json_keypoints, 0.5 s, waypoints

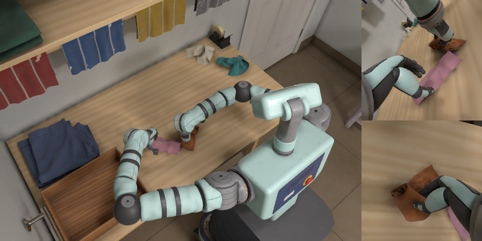R 464 82 849, 60 -51 -62, -47 40 -79, 5, tips 13 29 104, 18 46 105, 3 47 105. L 474 266 912, 0 0 -100, -56 83 0, 37, tips 13 -14 104, 18 -64 105, 3 -64 105. Base. Camera -114 575 2052, 44 -35 -83, -60 -80 2
{"right": {"points": [391.7, 142.5, 922.7, 469.5, 76.6, 858.2, 457.9, 86.5, 838.8], "thumb": [12.8, 29.3, 104.4], "index": [17.7, 46.3, 104.9], "middle": [3.4, 46.9, 105.0]}, "left": {"points": [474.1, 266.5, 1031.9, 458.4, 290.0, 911.8, 490.0, 242.9, 911.9], "thumb": [13.1, -14.3, 104.5], "index": [17.5, -63.6, 105.3], "middle": [3.3, -63.7, 105.1]}, "base": [0.0, 0.0, 0.000]}

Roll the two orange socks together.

{"right": {"points": [390.0, 143.1, 922.2, 466.9, 78.2, 856.0, 457.4, 86.1, 840.3], "thumb": [17.0, 62.7, 86.4], "index": [16.6, 25.3, 93.3], "middle": [4.1, 36.4, 99.4]}, "left": {"points": [474.3, 266.4, 1031.8, 458.5, 289.9, 911.8, 490.1, 242.8, 911.8], "thumb": [13.2, -14.3, 104.5], "index": [17.5, -63.7, 105.3], "middle": [3.1, -63.9, 104.8]}}
